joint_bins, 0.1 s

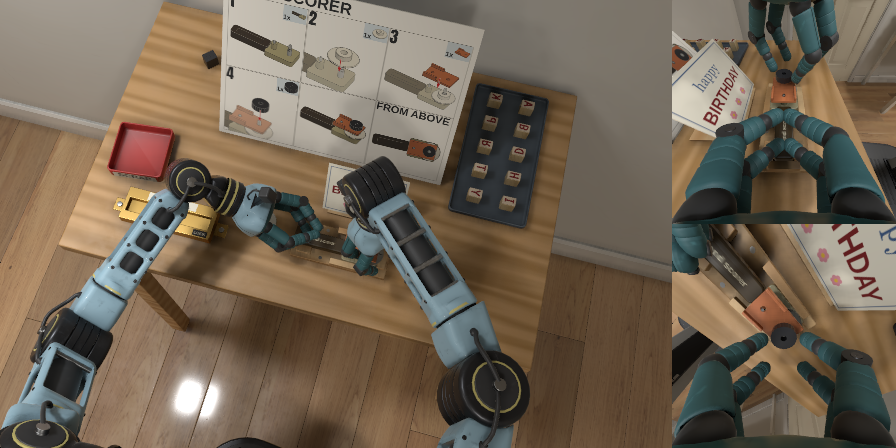R joints 81 3 -80 55 -104 100 -96, 542 -31 867, -7 -11 -99, 84 -55 0, 32, tips 18 -24 131, 19 24 131, -19 23 131, -19 -24 131. L joints 31 26 -21 80 -90 78 -159, 541 91 855, 9 -88 -47, -100 -10 -1, 0, tips 19 6 130, 19 -7 131, -19 -6 130, -19 7 130. Torso joints 631. Base. Camera 177 -91 1964, 33 12 -94, 35 -94 0

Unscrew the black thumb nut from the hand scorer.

126 129 132 129 129 127 172 71 128 128 128 128 128 128 128 128 128 128 128 128 128 128 128 128 128 128 128 0 128 128 128 128 128 128 128 128 128 128 128 128 128 128 128 128
